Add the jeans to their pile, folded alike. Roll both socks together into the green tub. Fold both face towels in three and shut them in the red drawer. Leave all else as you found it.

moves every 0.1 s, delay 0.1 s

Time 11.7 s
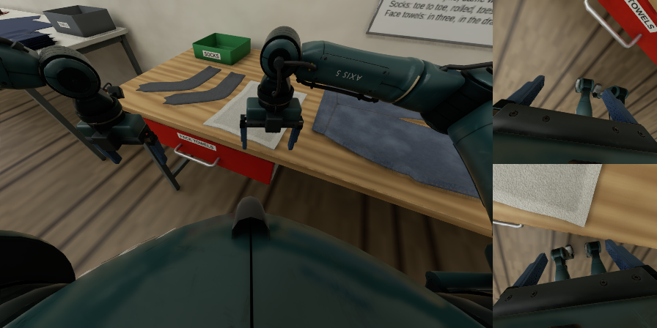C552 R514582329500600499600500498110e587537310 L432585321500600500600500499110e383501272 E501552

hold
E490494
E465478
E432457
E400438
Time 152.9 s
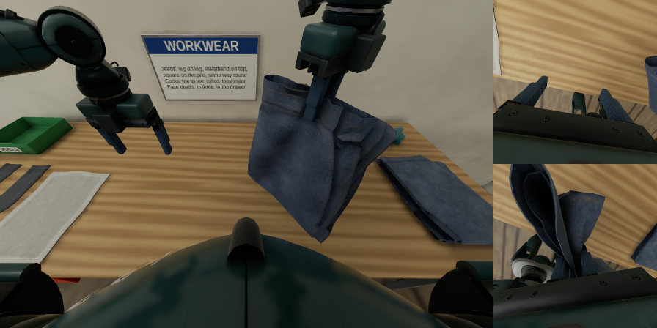C548 R532543319500600500579500561020e601505293 L441570325500600500600500499100e381519280 E500548

R511498496500482499500
R510498496500483499500
R510498496500483500500
R511498496499482500500
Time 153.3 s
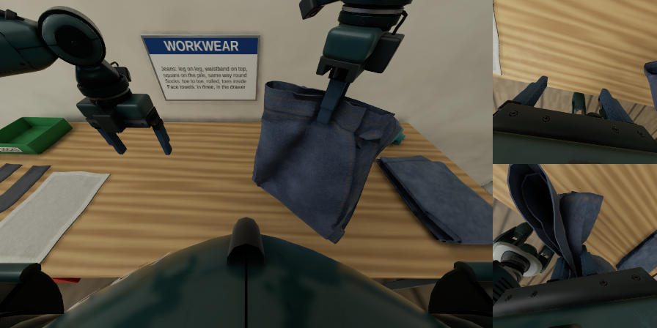C548 R537543318500600500558500581020e605509292 L441570325500600500600500499100e381519280 E500548

R511498496499482500500
R510498496500482500500
R510498496500483500500
R511497496500483500500e508499491
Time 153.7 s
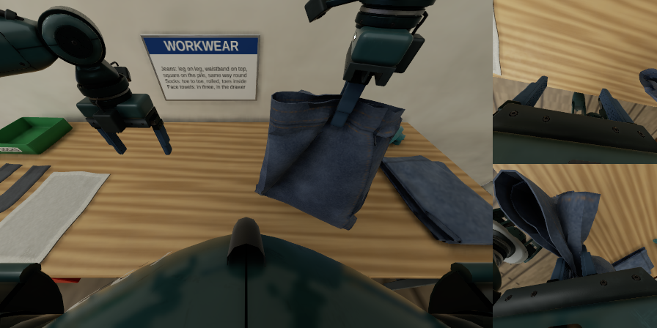C548 R542543316500600500535500594020e609512290 L441570325500600500600500499100e381519280 E500548

R511498496500482500500e508495488
R510498496500482499500e509498490
R510498496499483499500e508503494
R510498497499484500500e507505495
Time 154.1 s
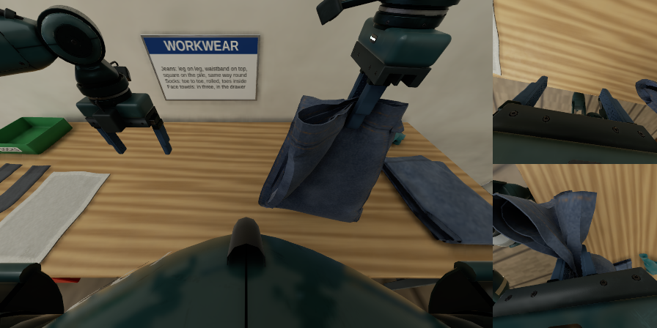C548 R546543315500600500513500599019e612511287 L441569325500600500600500499100e381519280 E500548

R506498498500490500500
hold
R500497499500499499500
hold
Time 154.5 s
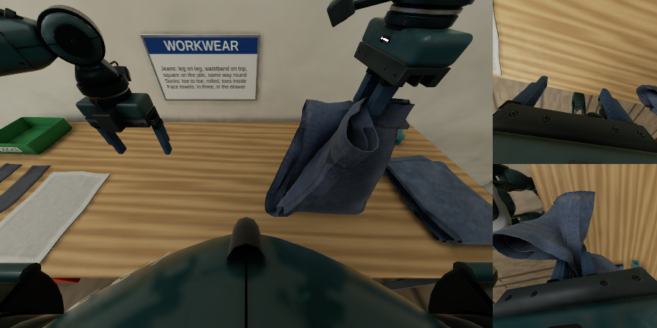C548 R548543314500600500501500600019e614512285 L441569325500600500600500499100e381519280 E500548

R500498500
hold
hold
hold
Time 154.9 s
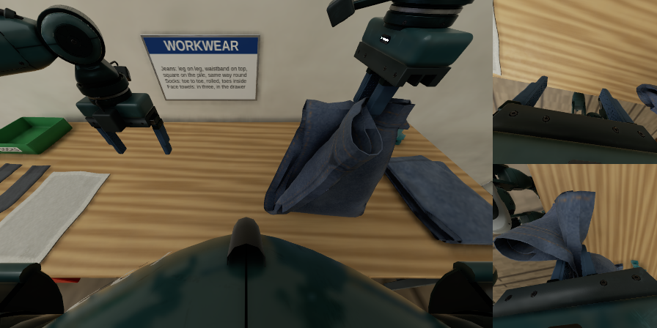C548 R548543314500600500501500600019e613512285 L441569325500600500600500499100e381518280 E500548

B500498500
B500496500
B500493500
B500491500
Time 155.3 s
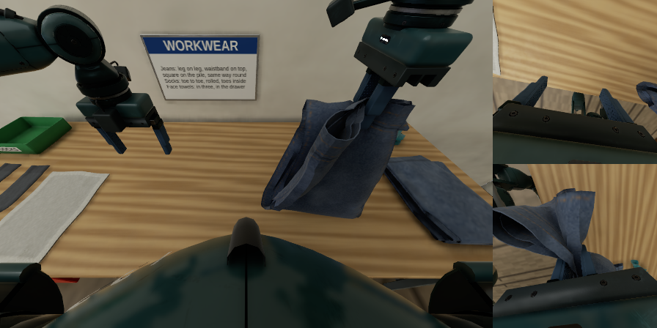C548 R548543314500600500501500600019e613512285 L441569325500600500600500499100e381518280 E500548

B500488500
B500485500
B500483500
B501481500
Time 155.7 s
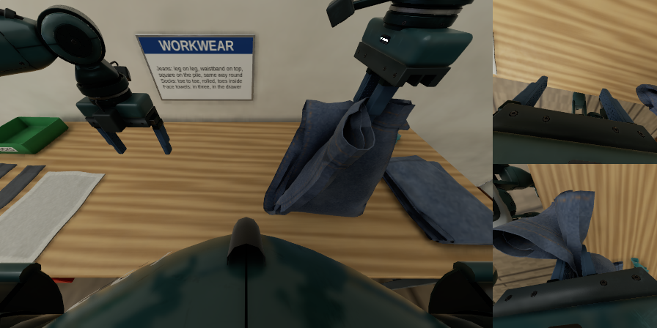C548 R548543314500600500501500600019e613512285 L441569325500600500600500499100e380519280 E500548

B501479499
B501476499
B500474500
B500473500
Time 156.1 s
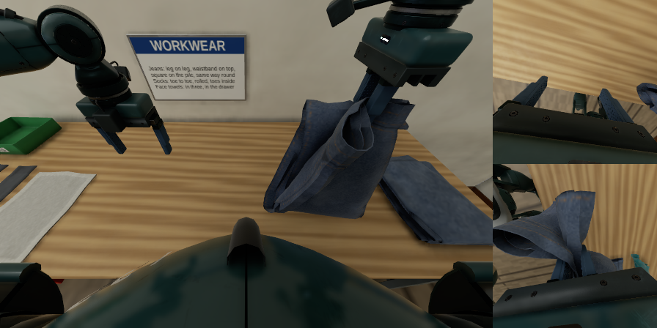C548 R548543314500600500501500600019e612512285 L441569325500600500600500499100e380519280 E500548

B501471500
B501469500
B501467500
B501465499
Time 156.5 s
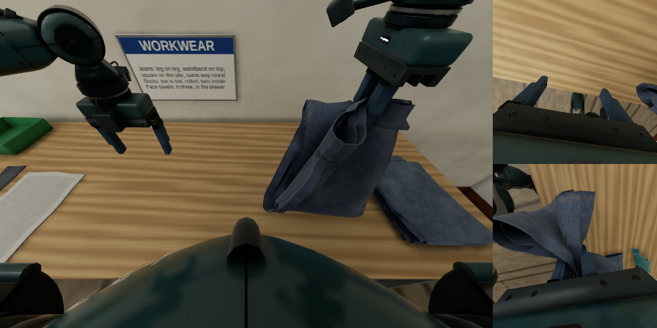C548 R548543314500600500501500600019e612512285 L441569325500600500600500499100e379519280 E500548

B501464499
B500463500
B500462500
B501461500
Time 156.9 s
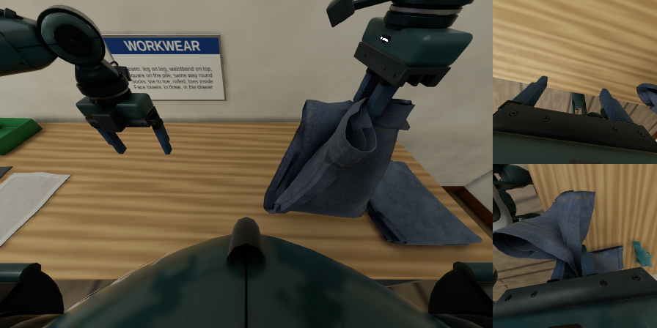C548 R548543314500600500501500600019e614512285 L441569325500600500600500499100e381519280 E500548

R500498499 B501461499
B501460499
B501460499
B501459500
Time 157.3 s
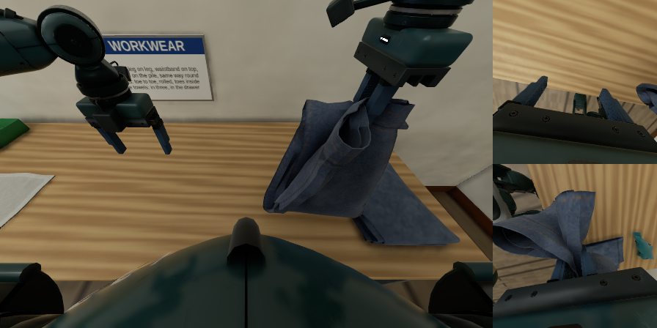C548 R548543314500600500501500600019e611512285 L441569325500600500600500499100e379519280 E500548

B501459500
B501459500
B501460500
B501460499
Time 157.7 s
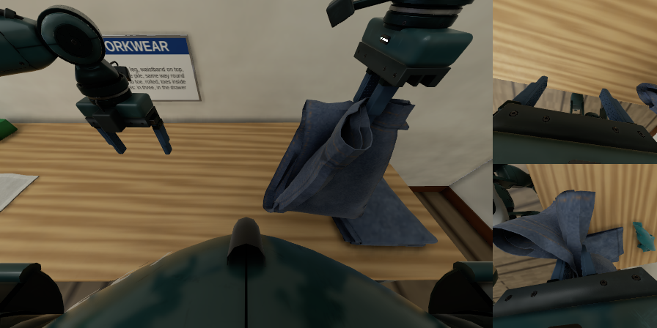C548 R548543314500600500501500600019e611512285 L441569325500600500600500499100e379519280 E500548

B501461499
B501462500
B501462500
B501463500
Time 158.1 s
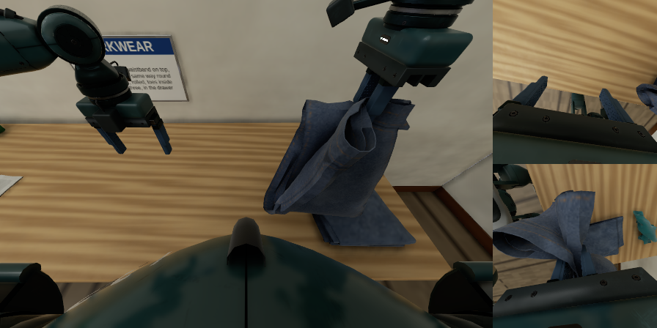C548 R548543314500600500501500600019e611512285 L441569325500600500600500499100e379519280 E500548

B501465499
B501466499
B500468500
B500470500
